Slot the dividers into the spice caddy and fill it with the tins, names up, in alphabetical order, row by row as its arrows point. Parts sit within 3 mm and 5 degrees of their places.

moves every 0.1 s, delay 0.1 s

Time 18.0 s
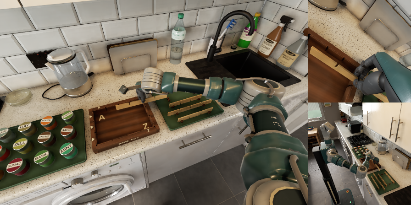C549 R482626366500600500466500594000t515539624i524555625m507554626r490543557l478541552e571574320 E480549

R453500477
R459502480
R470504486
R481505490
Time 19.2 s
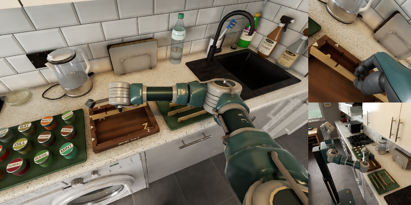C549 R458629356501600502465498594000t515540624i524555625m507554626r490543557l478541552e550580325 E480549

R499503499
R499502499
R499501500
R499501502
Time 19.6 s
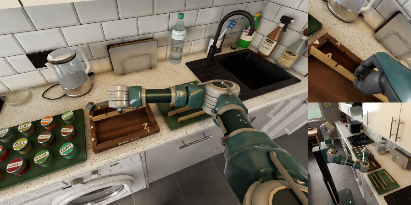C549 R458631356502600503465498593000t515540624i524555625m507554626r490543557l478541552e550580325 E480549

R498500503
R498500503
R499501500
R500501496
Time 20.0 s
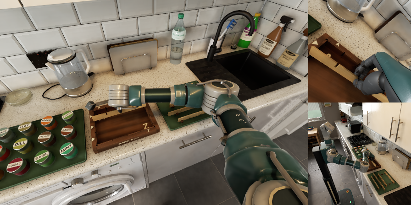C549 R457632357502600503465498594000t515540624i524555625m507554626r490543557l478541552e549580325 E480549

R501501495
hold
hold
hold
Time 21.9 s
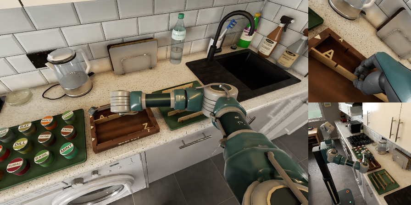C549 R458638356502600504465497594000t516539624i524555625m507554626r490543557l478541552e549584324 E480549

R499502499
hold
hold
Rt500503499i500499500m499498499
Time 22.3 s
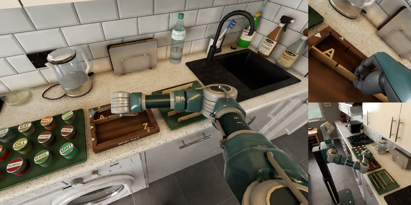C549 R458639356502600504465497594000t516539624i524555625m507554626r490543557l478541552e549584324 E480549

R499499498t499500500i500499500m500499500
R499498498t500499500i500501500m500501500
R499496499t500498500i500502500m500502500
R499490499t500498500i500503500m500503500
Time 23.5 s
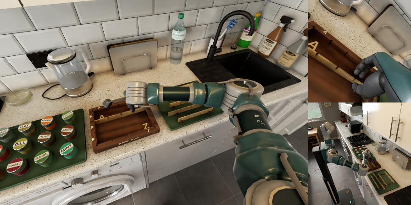C549 R475629358502600504465497593018t515531624i524563625m507563626r490541562l478540556e566577321 E480549

R559499507r500500502
R559500506499500501500r500500502l500500502
R559499507499500501500
R559499507
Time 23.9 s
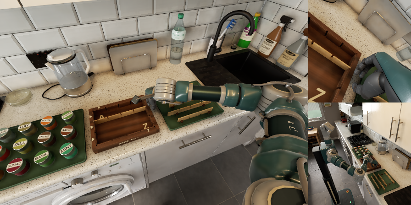C549 R499629361501600503465498594018t515530624i524563625m507563625r490540565l479540558e586572311 E480549

R559499507499501500500
R559500507499501500500
R559500508499501500500l501500500
R556500507
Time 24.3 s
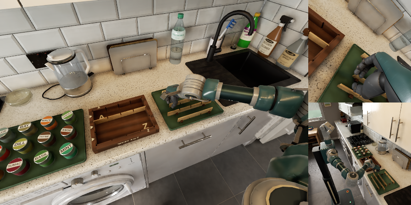C549 R523629365501600501466499594018t515530624i524563625m507563625r490540566l478539559e601565298 E480549

R550500506
R537502504
R524503502500500501500
R510502500
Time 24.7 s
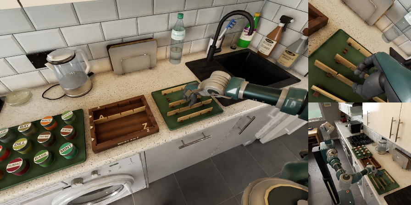C549 R543630368501600500466500594018t515530624i524563625m507563625r490540566l479539559e608560288 E480549

hold
R499499499
hold
hold
R501507499
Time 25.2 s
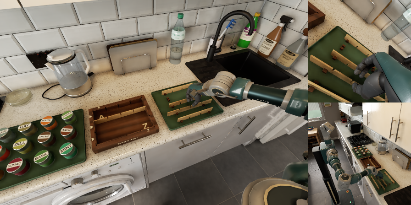C549 R546630368500600500466500594018t515530624i524563625m507563625r490540566l479539559e609560286 E480549

R501515499
R501521499
R500520499t500503500i500497500m500498500
R500515498500501499500t500505500i500495500m500496500
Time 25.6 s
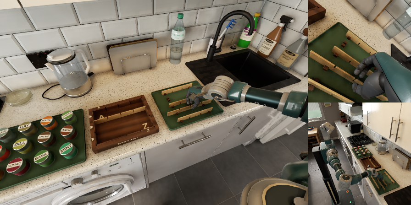C549 R546637368500600500466500594018t515530624i524563626m507563625r490540566l479539559e609561287 E480549

R499508498i500494500m500496500
R499501498500500500500t500504500i500494500m500496500
Rt500504500i500494500m500496500
Rt500504500i500494500m500495500
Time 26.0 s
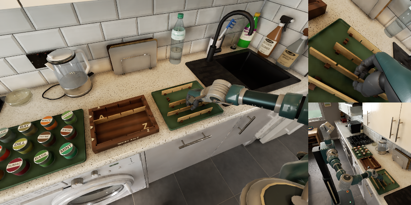C549 R546640368500600500466500594007t515536624i524557626m507558625r490540566l479539559e608562288 E480549

Rt500504500i499499499m500495500
Rt500504500m499500500
Rt500503499i499494498m499499499
Rt500507497i499491498m499496498r500500498l500500499
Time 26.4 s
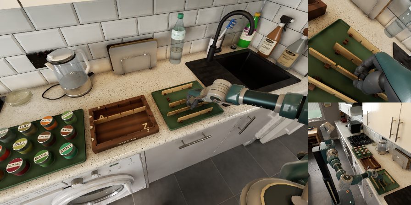C549 R546640368500600500466500594002t515539625i524556626m506556626r490540566l479539559e608562288 E480549

Rt501512495i498489497m500492496r500500497l500500497
Rt501513495i497489496r500500497
Rr500500497l501500497
Rr500500497
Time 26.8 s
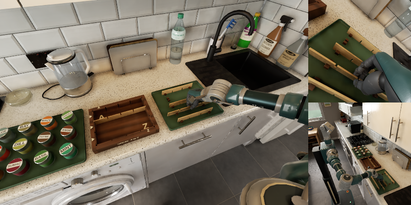C549 R546640368500600500466500594000t516540624i525554626m507555625r490540563l479539556e608562288 E480549

Rr500500497l501501498
Ri497491497r500500497l500500498
hold
Rr500501497l500500498
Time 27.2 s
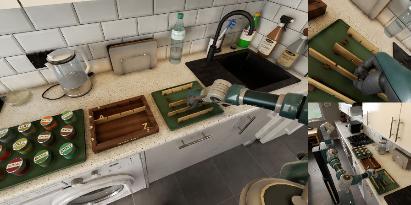C549 R547640368500600500466500594000t515540624i524554626m507554625r490540559l479540553e608562288 E480549

R499495499t500511496i498492497m499495498l500501498
R499488499t500510496i499493497m499496498
R498480499t500509497m500497499r500501499l500501499
R496473498t500508497i499494498l500501499
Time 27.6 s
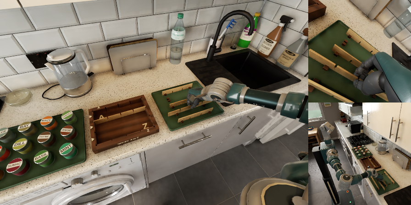C549 R547637368500600500466500594000t515539624i524553626m506554625r490541557l479541552e608561287 E480549

R487473495r499501499
R475478491t501507498i499496499r499502499
R462486487
R453492484m499496498r500501500e487504520
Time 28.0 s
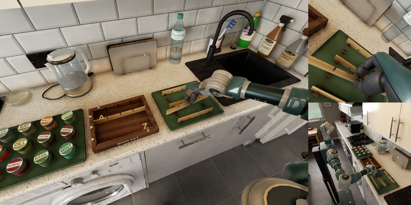C549 R540628366500600500466500594000t514539624i524553626m507555625r490542556l478542551e609560287 E480549

R448496481l500500501e483507524
R446498481
R446500480t501507498r500500501
R446500481
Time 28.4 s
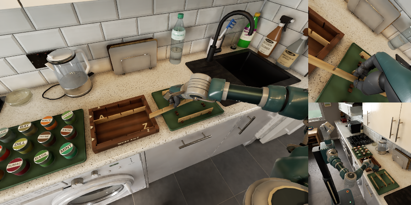C549 R520626359500600500466500594000t514539624i524553626m506555625r490543556l478542551e603563296 E480549

R446499480499500499500
R446499480
R446499481500500500500
R446500481
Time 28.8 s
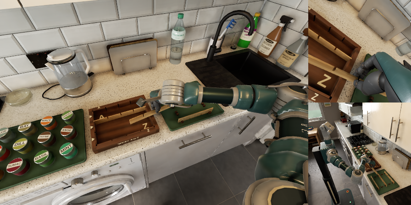C549 R498626352501600499467501594000t514539624i524553626m506555625r490543557l478542552e590570309 E480549

R446500481
R446500481
R449500482
R454501483
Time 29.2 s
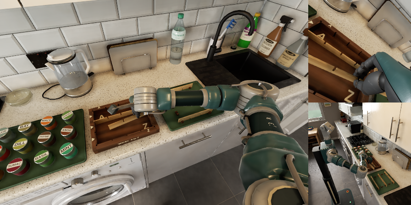C549 R477626345500600500467500594000t514539624i524553626m506555625r490543557l478542552e571576319 E480549

R464503487
R476505491
R487504494
R495502497501500500500
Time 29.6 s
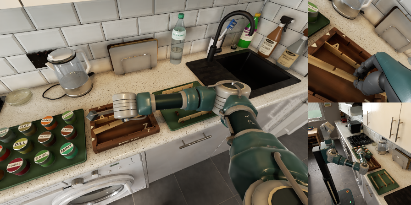C549 R464628341500600499467501594000t514539624i524553626m506555625r490543557l478542552e557580324 E480549

hold
hold
R500500499500501500500
R501504499503507501500
R501507500505512502500
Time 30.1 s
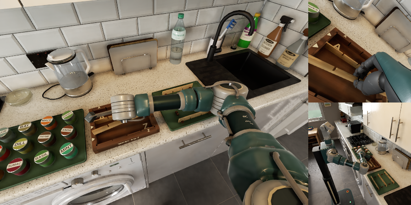C549 R463628341500600500467500594000t514539624i524553626m506555625r490543557l478542552e555581324 E480549

R500508499505509502500
R500506499502504501500
R500504499
R499502500
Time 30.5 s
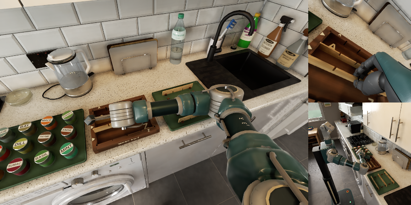C549 R464631341498600505478494597000t514539624i524553626m506555625r490543557l478542552e554584323 E480549

R499501501
R498501502
R498501503
R498501503
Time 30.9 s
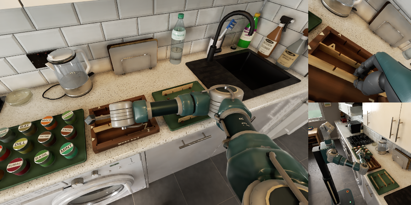C549 R463632342498600505479494598000t514539624i524552626m506555625r490543557l478542552e553584323 E480549

R499501500
R500501496
R501501495
hold
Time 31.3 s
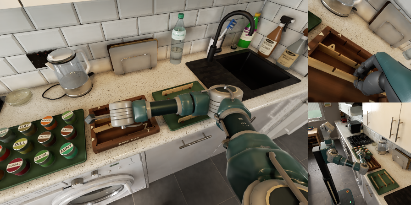C549 R463632342498600505478495597000t514539624i524552626m506555625r490543557l478542552e553584323 E480549

hold
hold
R499499498500500501500
R499498498499501502500
R499499497
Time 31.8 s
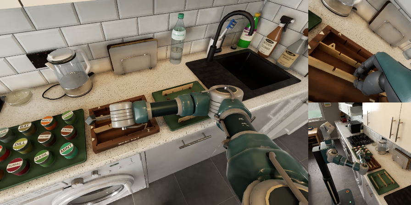C549 R463632342497600505479494598000t514539624i524552626m506555625r490543557l478542552e554584323 E480549

R499500497499501501500t502507497i499497499
hold
R499500499500500501500
hold
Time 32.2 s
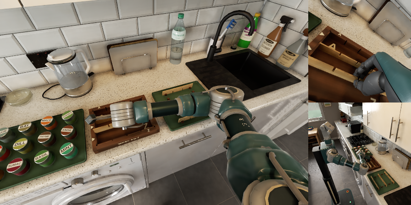C549 R463632341496600504480495598000t515539624i524553626m506555625r490543557l478542552e554584323 E480549

R500500499
hold
hold
hold
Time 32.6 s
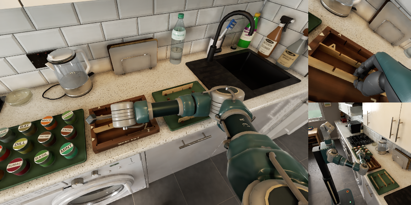C549 R463633342495600504480495598000t515539624i524553626m506555625r490543557l478542552e554584323 E480549

R500499499500500501500
R500499499499500501500
R499499500499499501500
hold
R499500501500499501500
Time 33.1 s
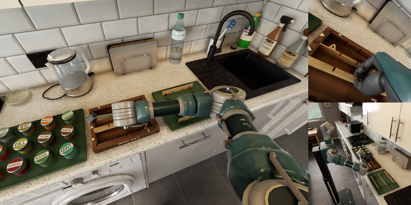C549 R463632342494600503479496598000t515539624i524553626m506555625r490543557l478542552e555584322 E480549

R499500500500499501500
hold
R500500498
hold
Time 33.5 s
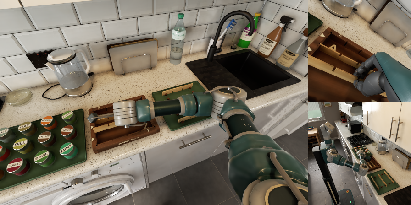C549 R463632342493600503478496597000t515539624i524553626m506555625r490543557l478542552e556584322 E480549

hold
hold
R500501497
R500502497501500499500
R500504497
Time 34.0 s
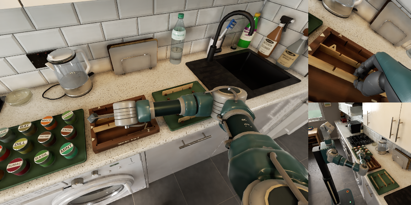C549 R463633342493600503478496597000t515539624i524553626m506555625r490543557l478542552e556584322 E480549

R500505498
R500508498
R500510498
R499510498
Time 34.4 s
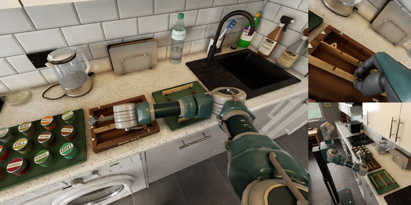C549 R464635342494600504478495597000t515539624i524553626m506555625r490543557l478542552e556585322 E480549

R499509499
R500507499
R500505498
hold
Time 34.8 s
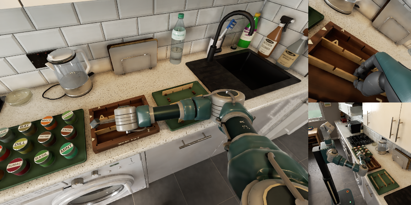C549 R463639342494600504478495597000t515539624i524553626m506555625r490543557l478542552e556587321 E480549

hold
R499500499t501505499i500498499m500497499
R499499499t500502500i500499500m500499500
R500498499t500499500i500501500m500501500
R500497498i499501500m500501500
